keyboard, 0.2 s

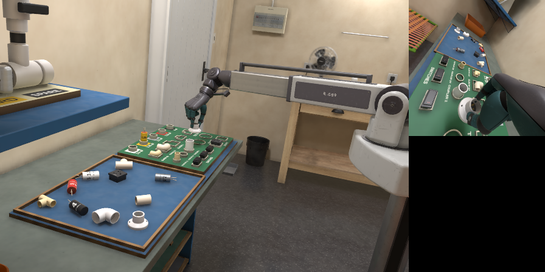R 3 405 1452, -1 100 1, -71 -1 -70, 7, tips 15 26 122, 15 65 123, 7 32 70, -8 28 64, -17 31 57. Base. Camera 1337, 3 30 95, 99 -11 0

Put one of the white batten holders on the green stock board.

> d16 f21 w36 q7 x7
